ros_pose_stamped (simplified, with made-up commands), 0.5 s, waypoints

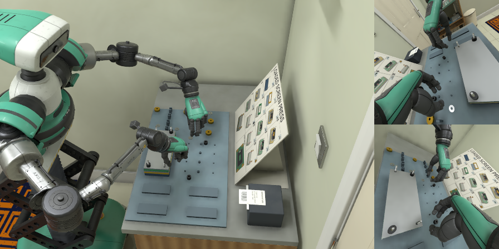R 515 -40 96, -1 0 -100, 64 77 -1, 24, tips 15 27 124, 24 66 125, 6 66 126, -10 42 63, -22 41 57. L 565 150 74, -1 0 -100, -40 91 0, 24, tips 15 -28 124, 24 -66 125, 7 -66 125, -10 -40 65, -22 -39 57. Base. Camera 680 -966 1080, -9 75 -66, 99 10 -2
right_pose: {position: {x: 0.5153, y: -0.0404, z: 0.0956}, orientation: {x: -0.340, y: -0.940, z: 0.003, w: 0.003}}
right_gripper: {position: 0.0240}
right_thumb: {thumb_x: 0.0146, thumb_y: 0.0271, thumb_z: 0.1241}
right_index: {index_x: 0.0239, index_y: 0.0661, index_z: 0.1255}
right_middle: {middle_x: 0.0059, middle_y: 0.0661, middle_z: 0.1255}
right_ring: {ring_x: -0.0101, ring_y: 0.0420, ring_z: 0.0625}
right_little: {little_x: -0.0222, little_y: 0.0407, little_z: 0.0573}
left_pose: {position: {x: 0.5653, y: 0.1496, z: 0.0743}, orientation: {x: 0.206, y: -0.978, z: -0.001, w: 0.006}}
left_gripper: {position: 0.0235}
left_thumb: {thumb_x: 0.0152, thumb_y: -0.0278, thumb_z: 0.1245}
left_index: {index_x: 0.0239, index_y: -0.0662, index_z: 0.1253}
left_middle: {middle_x: 0.0066, middle_y: -0.0664, middle_z: 0.1252}
left_ring: {ring_x: -0.0096, ring_y: -0.0404, ring_z: 0.0648}
left_little: {little_x: -0.0215, little_y: -0.0392, little_z: 0.0571}
base: {forward: 0.0000, left: 0.0000, turn_left: 0.000}

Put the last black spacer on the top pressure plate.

right_pose: {position: {x: 0.5680, y: -0.0443, z: 0.0540}, orientation: {x: -0.341, y: -0.940, z: 0.001, w: 0.000}}
right_thumb: {thumb_x: 0.0146, thumb_y: 0.0270, thumb_z: 0.1240}
right_index: {index_x: 0.0238, index_y: 0.0662, index_z: 0.1255}
right_ring: {ring_x: -0.0105, ring_y: 0.0410, ring_z: 0.0649}
right_little: {little_x: -0.0212, little_y: 0.0397, little_z: 0.0588}
left_pose: {position: {x: 0.6200, y: 0.1455, z: 0.0533}, orientation: {x: 0.342, y: -0.940, z: 0.001, w: 0.000}}
left_gripper: {position: 0.0242}
left_thumb: {thumb_x: 0.0151, thumb_y: -0.0275, thumb_z: 0.1245}
left_index: {index_x: 0.0239, index_y: -0.0656, index_z: 0.1253}
left_middle: {middle_x: 0.0066, middle_y: -0.0664, middle_z: 0.1251}
left_ring: {ring_x: -0.0096, ring_y: -0.0402, ring_z: 0.0661}
left_little: {little_x: -0.0215, little_y: -0.0393, little_z: 0.0593}
base: {forward: -0.0001, left: 0.0000, turn_left: 0.000}
